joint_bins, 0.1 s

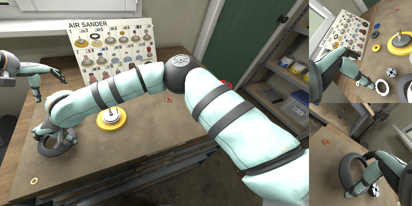R joints 107 20 -91 86 84 -44 47, 483 175 42, 1 2 -100, 42 91 3, 81, tips 13 -20 98, 17 99 99, 3 98 100. L joints 102 68 -78 98 109 -60 31, 600 151 165, 0 0 -100, -77 64 0, 81, tips 13 10 103, 18 -89 104, 3 -90 105. Torso joints 165. Base. Head -21 36. Camera 195 -30 477, 60 -29 -74, -35 -93 8

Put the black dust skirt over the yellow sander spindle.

132 138 131 136 136 125 124 255 128 128 128 128 128 128 128 128 128 128 128 128 128 128 128 128 255 128 128 128 128 128 128 128 128 128 128 128 128 128 128 128
